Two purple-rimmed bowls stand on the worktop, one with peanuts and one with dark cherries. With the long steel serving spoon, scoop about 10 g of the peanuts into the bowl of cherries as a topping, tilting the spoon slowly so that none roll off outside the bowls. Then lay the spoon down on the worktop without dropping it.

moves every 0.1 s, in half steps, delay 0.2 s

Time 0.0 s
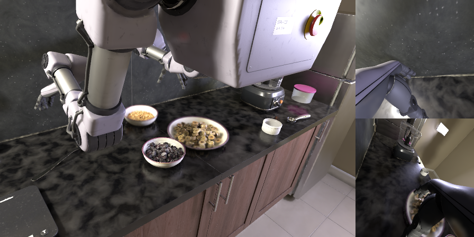C529 R500598514494600507600506499096t515488623i526605624m505606625r484606622l460602603e521554443 L398608448496600508596506472096t515512623i526395624m505394625r484394622l460398603e460573363

hold
B499496496
B496487485
B491474470
B486462455
B482452444
B479446436
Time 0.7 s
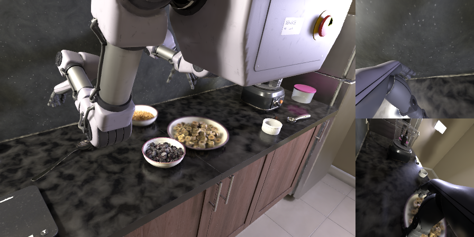C529 R515598518494600507600506493096t515488623i526605624m505606625r484606622l460602603e529553445 L410608458496600508594506466096t515512623i526395624m505394625r484394622l460398603e465573368

B477441430
B477441430
B478443432
B480448438
B484457450
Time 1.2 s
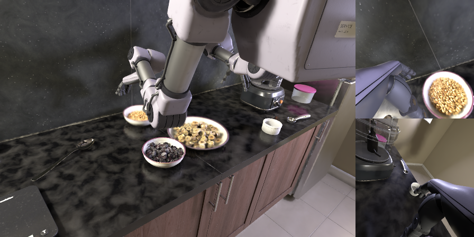C529 R584598525496600508595507469096t515488623i526605624m505606625r484606622l460602603e578554451 L467608493498600509583506444096t515512623i526395624m505394625r484394622l460398603e498573391

B488468462
B493480476
hold
hold
hold
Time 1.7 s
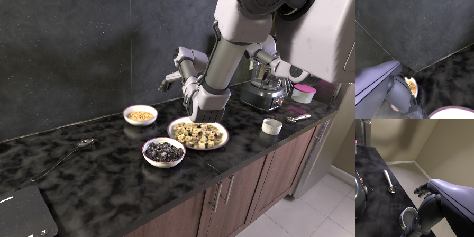C529 R627598521497600509589507455096t515488623i526605624m505606625r484606622l460602603e614554448 L507608506500600509574506433096t515512623i526395624m505394625r484394622l460398603e525573402

hold
hold
hold
hold
Lm500502500
Lm500519499r501511501l501502501
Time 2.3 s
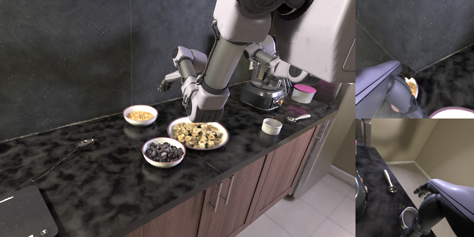C529 R625598521497600509589506455096t515488623i526605624m505606625r484606622l460602603e614554448 L505608506500600509574506433096t515512623i526395624m505394625r484394622l460398603e524573402

Lm500544485r504542494l505524507
Li500501500m500554462r505562467l511553495
Lm500539457r503548448l512559467
Lm500516471r501520459l507535454
Lr500503479l501508468
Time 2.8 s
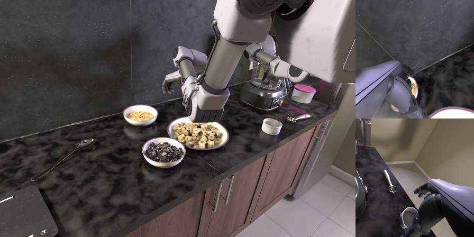C529 R626598521497600509589506455096t515488623i526605624m505606625r484606622l460602603e614554448 L505608506500600509574506433075t515512623i526396625m505449597r489452600l470442605e524573402

Lm500501494r500500492l499498486
Lm500500495l500499494
L498500499
L493500500502498501500
L484502500505494503500
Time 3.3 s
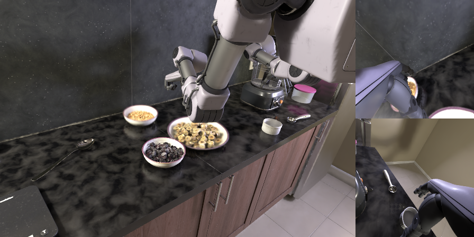C529 R626598521497600509589506455096t515488623i526605624m505606625r484606622l460602603e614554448 L505608506500600509574506433071t515512623i526396624m505457575r489460566l473462560e524573402

L473506498508490507500
L462506494509486508500
L452506495514482508500
L441504494519480511500
L435502493523478516500
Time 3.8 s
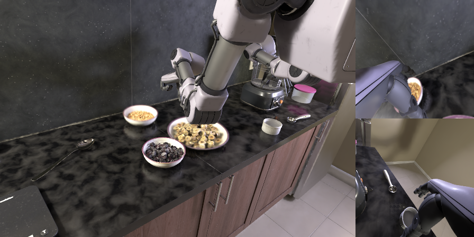C529 R626598521497600509589506455096t515488623i526605624m505606625r484606622l460602603e614554448 L498609505494599515579514440071t515512623i526396624m505457574r489460566l473462560e523573401

L427500490527478518500
L424496488531480518500
L418490485533482519500
L418486483536484521500
L421482485541490521500
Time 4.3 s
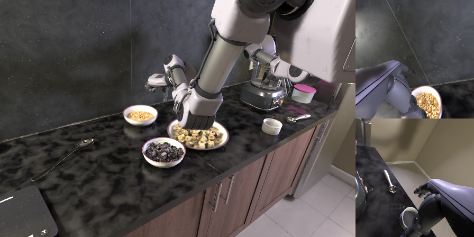C529 R626598521497600509589506455096t515488623i526605624m505606625r484606622l460602603e614554448 L479608504477591535585537462071t515512623i526396624m505457574r489460566l473462560e518574395

L423478481544496521500
L433474480542504520500
L441472478542512520500
L455474478539518516500
L464476479535526511500
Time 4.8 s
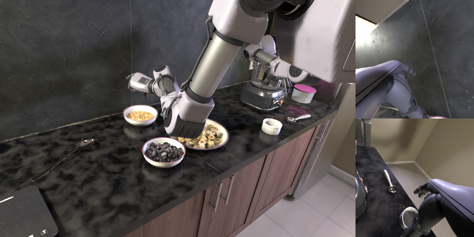C529 R626598521497600509589506455096t515488623i526605624m505606625r484606622l460602603e614554448 L459602500461567564577561483071t515512623i526396624m505457574r489460566l473462560e510575385

L474482478529534505500
L484492472522538501500
L493502468514542496500
L499512465503544490500
L500524461493544484500
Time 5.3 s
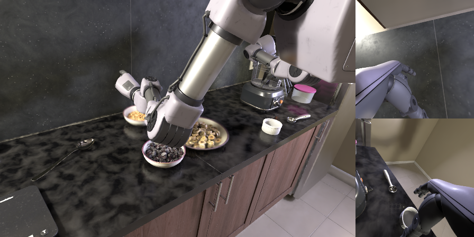C529 R626599521497600509589506455096t515488623i526605624m505606625r484606622l460602603e614554448 L452597495480545587568571480071t515512623i526396624m505457574r489460566l473462560e500573373

L501534454484540479500
L500546444476536474500e463476456
L493550436468530472500e468476459
L485556429459522472500e467474460
L475556423453510473500
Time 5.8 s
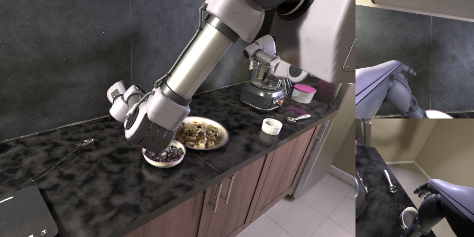C529 R626599521497600509589506455096t515488623i526605624m505606625r484606622l460602603e614554448 L454606482520555581566553447071t515512623i526396624m505457574r489460566l473462560e490568360

L466554418450500475500
L458552413449492477500
L449544413448484482500
L444536412450478487500
L441526415454472492500
